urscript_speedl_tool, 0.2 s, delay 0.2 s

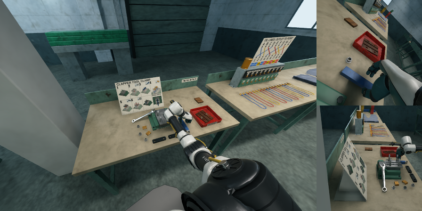R 213 666 575, 1 100 0, 95 0 30, 39, tips 15 20 124, 23 74 125, 7 74 125, -10 40 66, -22 39 59. Base. Camera 1568, 0 65 76, 100 0 0

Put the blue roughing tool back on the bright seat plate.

speedl(in_tool([-0.002, -0.003, 0.035, 0.00, 0.00, 0.00]), a=5)
rq_move(150)
set_thumb([0.000, 0.000, 0.000])
set_index([0.000, 0.000, 0.000])
set_middle([0.000, 0.000, 0.000])
set_ring([0.000, 0.000, 0.000])
set_little([0.000, 0.000, 0.000])
set_base([0.000, 0.000, 0.00])
